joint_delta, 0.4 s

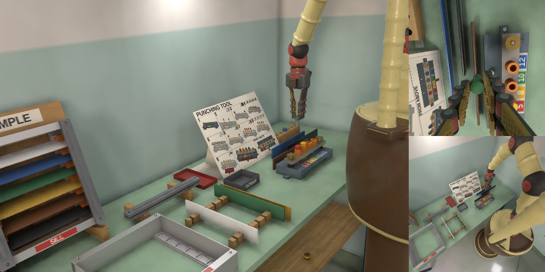R joints 3 21 40 88 0 31 -113, 579 -23 1017, 0 0 -100, -94 -35 0, 20. Torso joints 416. Base. Camera -640 997 1483, 86 -40 -33, -44 -89 -7

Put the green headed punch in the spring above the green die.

R490425545603500434507480 B500500500
